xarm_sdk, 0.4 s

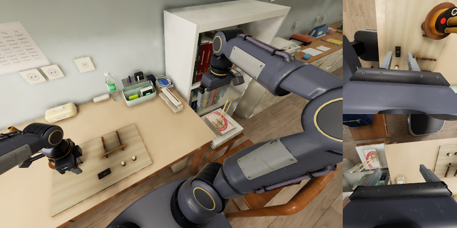R 318 -386 1102, 0 0 -100, 0 100 0, 110. L 394 208 930, 0 9 -100, 100 1 0, 41. Base. Camera 39 -38 1479, 57 -32 -76, -49 -87 0
right.set_servo_cartesian([318.0, -386.4, 1102.3, 180.0, -0.1, 180.0])
right.set_gripper_position(850)
left.set_servo_cartesian([393.7, 208.2, 929.8, -179.8, -5.0, 90.4])
left.set_gripper_position(319)
base.move(0.0, 0.0, 0.0)

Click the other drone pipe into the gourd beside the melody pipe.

right.set_servo_cartesian([318.4, -386.5, 1102.0, 179.9, -0.1, 180.0])
left.set_servo_cartesian([433.9, 155.8, 895.7, -180.0, -22.8, 90.4])
left.set_gripper_position(296)
